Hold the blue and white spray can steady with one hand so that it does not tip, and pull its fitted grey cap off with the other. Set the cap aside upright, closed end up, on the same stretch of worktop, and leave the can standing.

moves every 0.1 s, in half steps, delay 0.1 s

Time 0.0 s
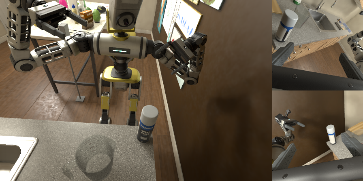C543 R455548368590530469465507407110e377598385 L543579378422536448437457564110e608626420

hold
R505502498 L501504498
R514506492501502503500 L503512492496500499500
R532516482504504508500 L505526485492500499500
R551524472506506513500 L509540476489500500500
R565532462508508518500 L513552464487500500500
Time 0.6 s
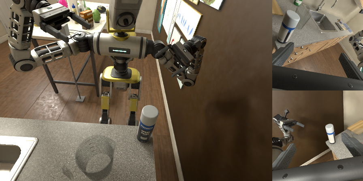C543 R460550366588534467463508407110e378596384 L544583375423534447437459566110e606630420

R576538455510510521495 L514562461484500498500
R582542451511512521500 L512568460482500498500
R582542451511512521496 L511570457482498498500
R582544451509512522500 L510568455482498496500
R579546452509512522500 L510566455482500496500
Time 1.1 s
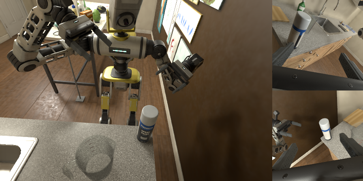C543 R481561354577553464453508412102e390587372 L547600364423527442436471571110e588649426

R579546452511512521500 L508566454482500498500
R579546452511512521495 L504566453482500498500
R577548452510510521500 L500564453482498498500
R577550452510510521497 L499564451482498498500
R575554453510512521500 L493562449482500498500
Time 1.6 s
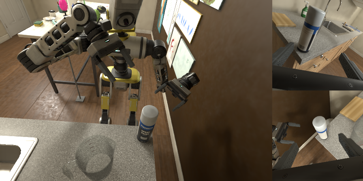C543 R502573341560571463443506418094e410579363 L548617352424518438435485575110e571658432

R572556454511512523500 L488558447482500496500
R564558457510510521500 L481546448482498496500
R554556462508510518500 L475534452484498498500e462508482
R536546473506508513500 L475522463490500498500e468506482
R521532482504504508500 L481512476494500500500
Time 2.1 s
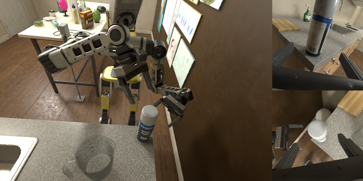C543 R519588330542584465435501424094e431576359 L544630338424510435435498576110e559661430

R510518491503502503500 L490502488
L495500496498500499500
R500502500500500500500
hold
hold
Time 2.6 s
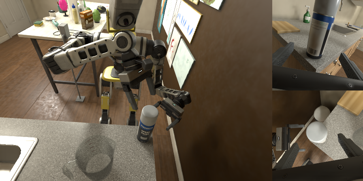C543 R521591328539585465434500425094e436576359 L542631336424509435435500576110e557662428

R503504499 L495500496
R506510496 L487500489
R512520491 L472502477
R517530487 L456504463
R519538483 L447506453
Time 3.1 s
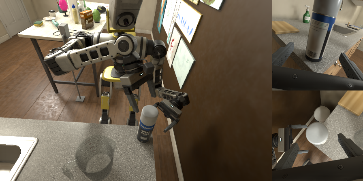C543 R522594327539585465434500425094e436577359 L539631333424509435435500576110e556662427

R519542482 L443506452
R519542483 L449506458
R518538485 L459504466
R515532488 L474502478e479498482
R512524490 L487502489500500500460
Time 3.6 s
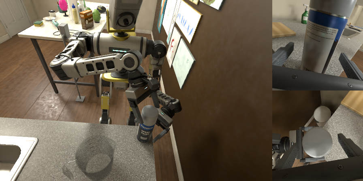C543 R528605323539585465434500425094e440582358 L524633321424509435435500576110e550661419

R506514494 L493500495500500500460
R503508497500500500460 L497500497500500500460
R501504498500500500460 L499500497500500500460
R501502498500500500460 L500500500500500500460
R502502501500500500460 L500500500500500500490
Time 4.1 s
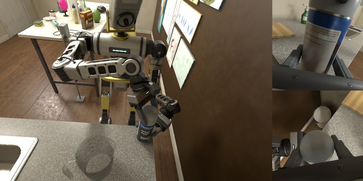C543 R529608321539585465434500425064e442584358 L523633320424509435435500576065e548661417

R502502501500500500490 L500500500500500500490
R502502501500500500490 L500500500500500500490
R502502501500500500490
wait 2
R500498500 L500504500
R500494500 L500508500
R500488500 L500512500
R500480500 L500516500
R500470500
R500462500 L500514500
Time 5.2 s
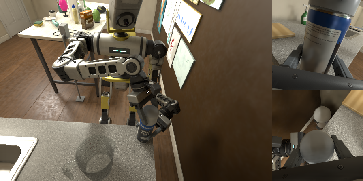C543 R529606321539585465434500425064e442584359 L523633320424507435435500576065e548661417

R501472498 L500510500
R501470498 L500506500
R500470500 L500504500
R500476500 L500502500
hold
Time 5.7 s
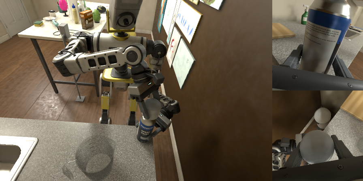C543 R529598321539585465434500425064e444578359 L523633320424507435435500576065e548661417

R500496500
hold
hold
R487500500500502500500e492510497
R469500497500504500500e476512496
R442500496500506500500
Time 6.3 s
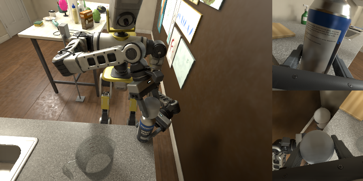C543 R528596321539585465433500426064e443578359 L523633320424508435435500576065e548661417

R420502498500508500500
R403506497500510500500
R395508496502512501500
R393512497502512501500
R393516497502512501500
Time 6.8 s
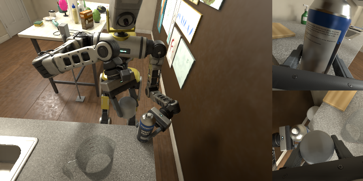C543 R504597320536585461426500432064e424582359 L523633320424508435435500576065e548661417

R395526496502512501500
R400538495500512500500
R410554497500512500500
R424570498500512500500
R446586497501512503500
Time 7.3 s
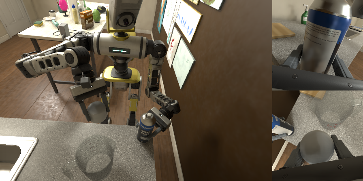C543 R477608319532585458419500441064e401590366 L523633320424508435435500576065e548661417

R467598498501512503500
R484604498500512500500
R494602500500510500500
R500590500500506500500
R502574501
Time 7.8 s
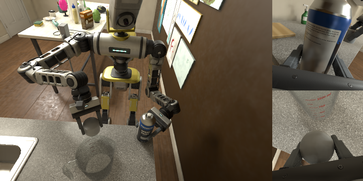C543 R471634319526585455414500449064e393603372 L523633320424508435435500576065e548661417

R500554500
R500536500
R500518500
R501508498
R500504500
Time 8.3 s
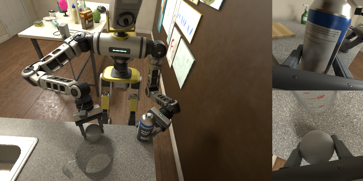C543 R471645319526585455414500450064e392609374 L523633320424508435435500576065e548661417

hold
R500502500
hold
R500502500500500500530 L500502500501500498540
L500502500501500498540
L500500500500500500537
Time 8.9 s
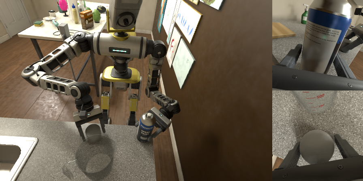C543 R471645319526585455414500450078e392609375 L523633320424508435435500576073e548661417

hold
R500498500 L502498501
R498490506 L510498508
R493476512 L521496518
R485454522 L539492533
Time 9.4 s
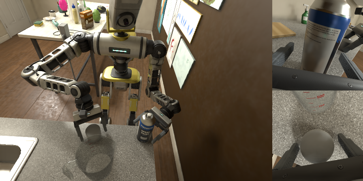C543 R471644320526585455414500450094e392609375 L525633321424508435435500576110e548661418

R479436533 L555488548
R477422540 L568482559e533502533
R476416542 L571476562e535500532
R477418539 L567470556e538496524
R481426536 L559466549e536494517
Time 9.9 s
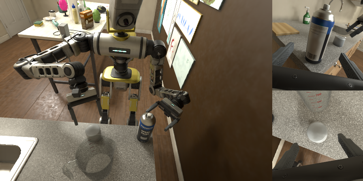C543 R465625329526585454414500450094e386601377 L541628335424508435435500576110e556662426

R487448525 L541470534
R490468516 L525478520
R495486507 L510490508
R499496502
L500500500
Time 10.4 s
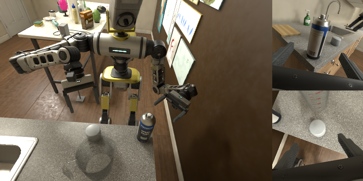C543 R462615334526585455414500450094e383595378 L549622342424508435435500576110e563661428

hold
hold
hold
hold
hold
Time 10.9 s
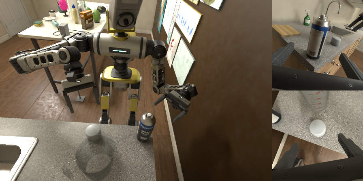C543 R462615334526585455414500450094e384595378 L549622342424508435435500576110e563661428

hold
hold
hold
hold
hold
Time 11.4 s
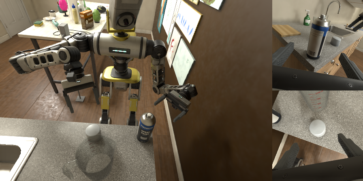C543 R462615334526585455414500450094e384595378 L549622342424508435435500576110e563661428

done
